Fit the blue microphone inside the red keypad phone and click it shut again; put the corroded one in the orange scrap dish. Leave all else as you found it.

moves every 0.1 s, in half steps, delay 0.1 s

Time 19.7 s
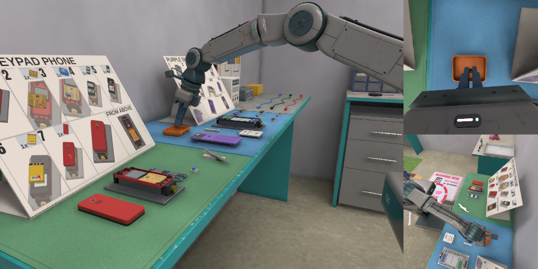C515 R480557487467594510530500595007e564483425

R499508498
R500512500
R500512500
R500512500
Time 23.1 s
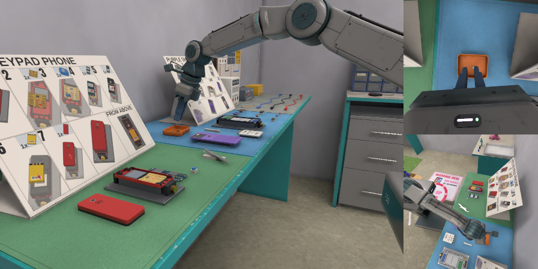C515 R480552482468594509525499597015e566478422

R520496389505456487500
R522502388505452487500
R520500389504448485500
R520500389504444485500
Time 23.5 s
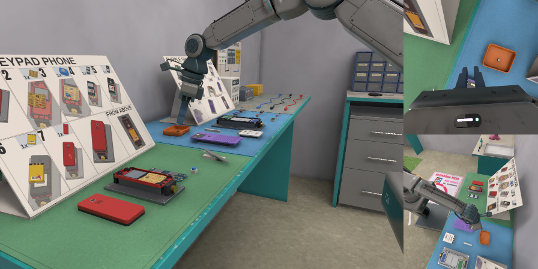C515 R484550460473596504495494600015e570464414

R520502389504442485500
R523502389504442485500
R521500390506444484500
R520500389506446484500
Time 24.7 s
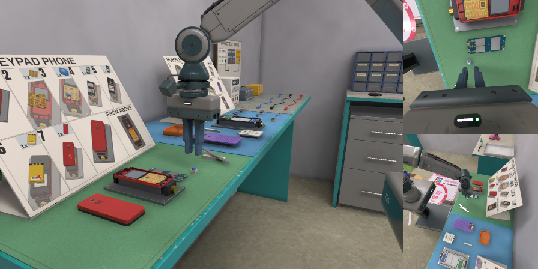C515 R496554399500600500412500547015e572451393

hold
R500500500500500500500
hold
hold
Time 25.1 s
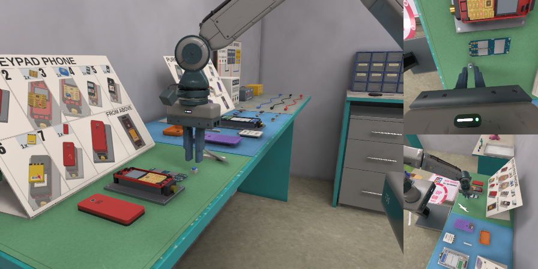C515 R496557398500600500411500546015e571452393

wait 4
R500510500
R501520497
R501524497
R500520500
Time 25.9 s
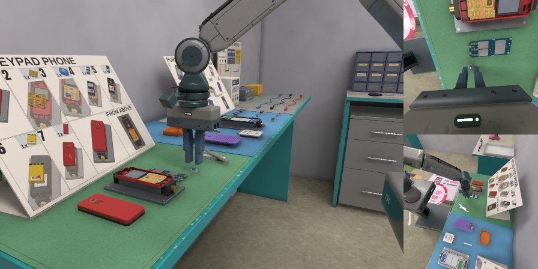C515 R496559398500600500411500546015e570452394

hold
R500504500
hold
hold
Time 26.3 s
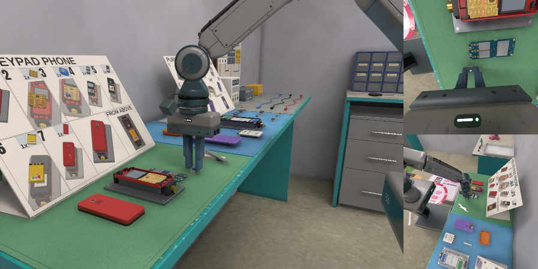C515 R496562398500600500411500546015e569453394

R500500500500500500495
hold
hold
hold
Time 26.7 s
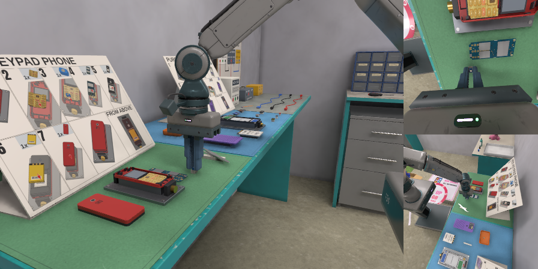C515 R496562398500600500411500546009e569453394

hold
hold
R500500500500500500491
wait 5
R501494502
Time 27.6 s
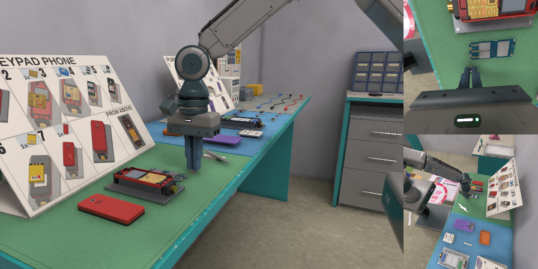C515 R496562398500600500411500546006e569453394

R500484500
R499466498
R497452492
R484450467
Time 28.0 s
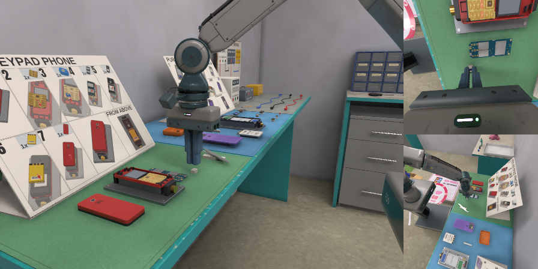C515 R496557398500600500411500546006e570452393

R468458437
R455476414
R453492408
R456508411
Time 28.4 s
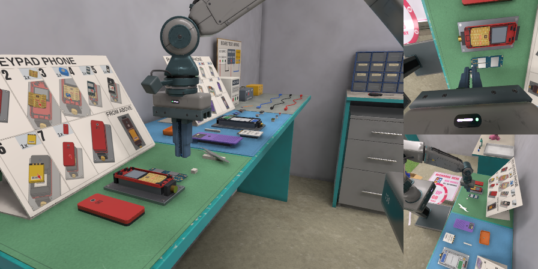C515 R489550385500600500411500546006e569451388

R460518421
R475528449
R488530479
R499520498
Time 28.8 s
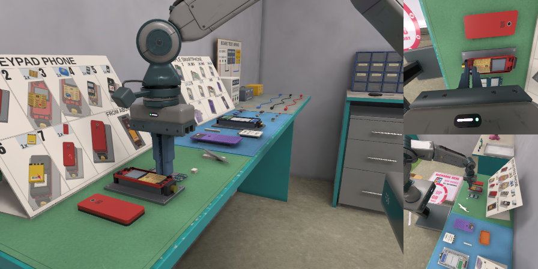C515 R483554371501600500411500546006e561456382

hold
hold
hold
R500502500
hold
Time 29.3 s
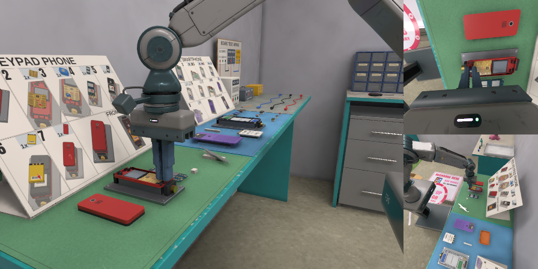C515 R483556371500600500411500546006e560456382

R500504500
R500504500
R500504500
R500504500
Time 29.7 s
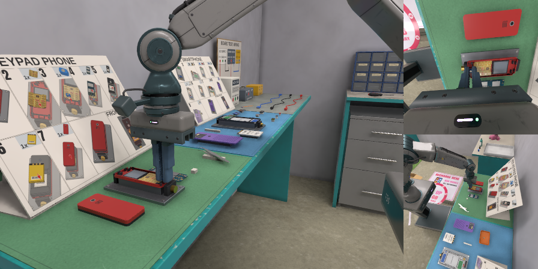C515 R483557371500600500411500546006e560457382

hold
hold
hold
R500500500500500500510
R500500500500500500507
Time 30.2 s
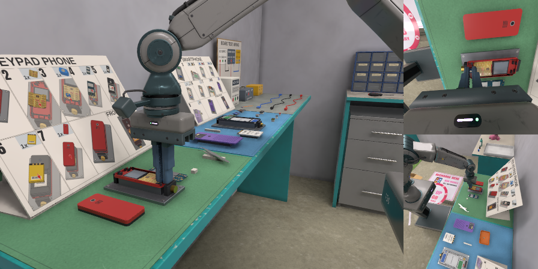C515 R483557371500600500411500546006e559457382

hold
hold
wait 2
R500496500
R499488503
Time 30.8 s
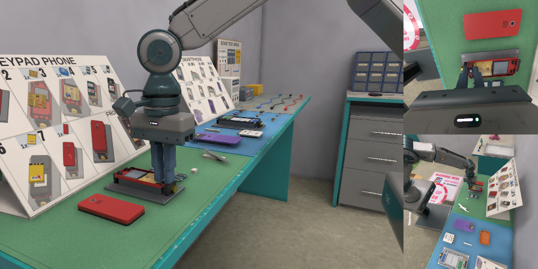C515 R483557371500600500411500546013e559457382

R498470511
R496460529500500500540
R492468562500500500540
R486486592500500500540
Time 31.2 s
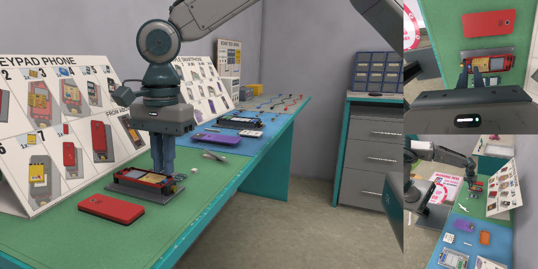C515 R482552374500600500411500546019e561456383

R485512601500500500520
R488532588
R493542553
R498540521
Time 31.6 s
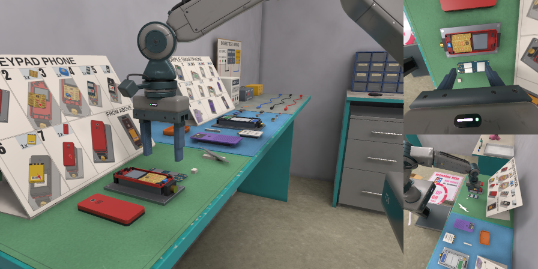C515 R479553392500600500411500546069e560459391

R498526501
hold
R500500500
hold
